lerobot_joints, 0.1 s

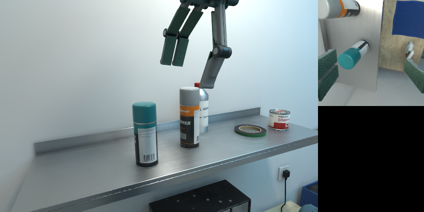R joints -39 -10 70 10 75 81, 457 414 264, 10 30 -95, -67 -69 -28, 137. Torso joints 319. Camera 27 301 286, 90 38 -22, 38 -92 -3
{"j1.pos": -39.3, "j2.pos": -9.7, "j3.pos": 69.7, "j4.pos": 10.0, "j5.pos": 74.7, "j6.pos": 80.8, "grip.pos": 83, "t1.pos": 318.8}

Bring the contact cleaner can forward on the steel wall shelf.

{"j1.pos": -40.2, "j2.pos": -10.6, "j3.pos": 69.9, "j4.pos": 8.8, "j5.pos": 72.6, "j6.pos": 73.6, "grip.pos": 79, "t1.pos": 318.8}
